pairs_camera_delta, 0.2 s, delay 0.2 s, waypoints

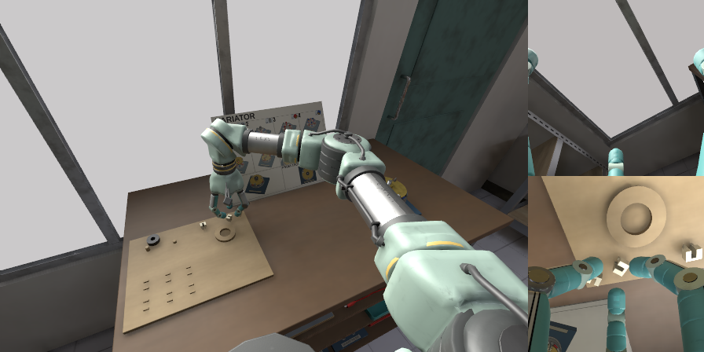R -101 103 687, 0 81 59, -94 -20 28, 29, tips 0 -22 146, 19 12 147, -19 12 146. L -524 83 112, -31 -50 81, 95 -14 28, 142, tips 0 82 147, 71 -41 147, -71 -41 147. Base. Head -30 36. Camera 547, 0 -81 -59

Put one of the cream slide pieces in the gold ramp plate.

R: position x=+2 y=+0 z=+3 rotation rx=+0.2 ry=-0.1 rz=+0.0 grip=-1 thumb thumb_x=+0 thumb_y=+1 thumb_z=+0 index index_x=-1 index_y=+0 index_z=+0 middle middle_x=+0 middle_y=+0 middle_z=+0 | L: position x=+0 y=+0 z=+0 rotation rx=+0.0 ry=+0.0 rz=+0.1 | base forward=+0 left=+1 turn_left=+0.0 | head pan=+0.1 tilt=+0.0
